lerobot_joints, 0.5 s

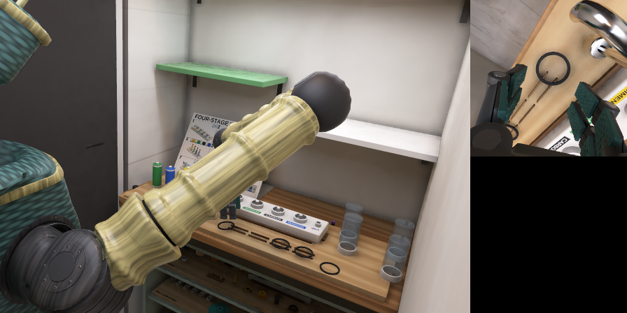R joints 133 33 40 109 -67 -66 -49, 716 -197 908, 4 -13 -99, 97 24 0, 67. Torso joints 522. Base. Camera -314 -626 1479, 87 36 -33, 41 -91 9
{"j1.pos": 132.7, "j2.pos": 33.0, "j3.pos": 40.4, "j4.pos": 108.7, "j5.pos": -66.9, "j6.pos": -65.8, "j7.pos": -49.0, "grip.pos": 60, "t1.pos": 522.4, "forward.pos": 0.0, "left.pos": 0.0, "turn_left.pos": 0.0}

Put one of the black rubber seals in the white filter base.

{"j1.pos": 129.4, "j2.pos": 32.3, "j3.pos": 39.0, "j4.pos": 108.1, "j5.pos": -69.4, "j6.pos": -63.3, "j7.pos": -48.2, "grip.pos": 60, "t1.pos": 523.9, "forward.pos": 0.0, "left.pos": 0.0, "turn_left.pos": 0.0}
